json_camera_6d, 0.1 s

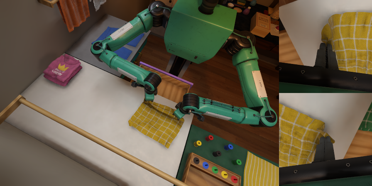R 47 32 903, -9 42 90, -1 -91 42, 0. L 237 135 865, -2 43 90, -77 57 -29, 2. Base. Camera 1664, 9 -49 -87
{"right": {"position": [0.047, 0.032, 0.903], "rotation": [-0.996, -0.030, -0.081, -0.008, -0.906, 0.424], "gripper": 0.000}, "left": {"position": [0.237, 0.135, 0.865], "rotation": [0.633, 0.705, -0.320, -0.774, 0.565, -0.286], "gripper": 0.002}, "base": [0.000, 0.000, 0.000]}

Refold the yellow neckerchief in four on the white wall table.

{"right": {"position": [0.039, 0.037, 0.880], "rotation": [-0.993, -0.114, -0.035, 0.089, -0.907, 0.411], "gripper": 0.000}, "left": {"position": [0.229, 0.140, 0.842], "rotation": [0.704, 0.650, -0.286, -0.710, 0.637, -0.300], "gripper": 0.000}, "base": [0.000, 0.000, 0.000]}
